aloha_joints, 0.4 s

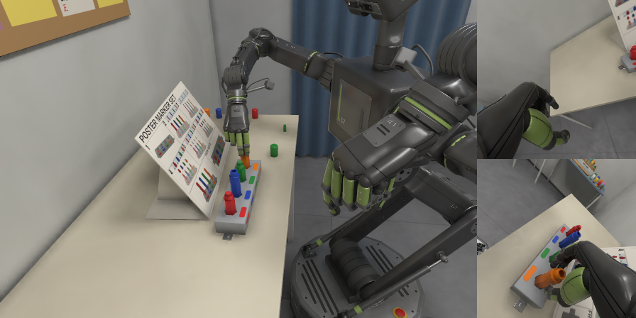R joints 115 51 -111 119 113 -46 -16, 394 -99 109, 0 -1 -100, 26 97 -1, 33, tips 15 23 125, 24 70 126, 6 70 125, -10 40 66, -22 39 60. L joints 130 88 -79 108 98 -102 17, 340 430 301, 0 0 -100, -100 9 0, 27, tips 15 -17 125, 15 -75 125, 6 -44 74, -10 -41 66, -21 -39 59. Torso joints 278. Base. Camera 544 728 599, -13 -84 -53, -98 20 -8
[2.275, 1.540, -1.386, 1.891, 1.704, -1.786, 0.305, 0.28, 0.015, -0.017, 0.125, 0.015, -0.075, 0.125, 0.006, -0.044, 0.074, -0.010, -0.041, 0.066, -0.021, -0.039, 0.059, 2.015, 0.896, -1.939, 2.073, 1.970, -0.807, -0.277, 0.34, 0.015, 0.023, 0.125, 0.024, 0.070, 0.126, 0.006, 0.070, 0.125, -0.010, 0.040, 0.066, -0.022, 0.039, 0.060, 0.278, 0.000, 0.000, 0.000]

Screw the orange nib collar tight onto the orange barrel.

[2.274, 1.542, -1.387, 1.893, 1.704, -1.785, 0.305, 0.28, 0.015, -0.017, 0.125, 0.015, -0.076, 0.125, 0.006, -0.044, 0.074, -0.010, -0.041, 0.065, -0.021, -0.039, 0.059, 1.798, 0.736, -1.723, 1.749, 2.320, -1.261, -1.176, 0.34, 0.014, 0.023, 0.125, 0.024, 0.071, 0.126, 0.006, 0.071, 0.126, -0.010, 0.040, 0.066, -0.021, 0.039, 0.059, 0.279, 0.000, 0.000, 0.000]
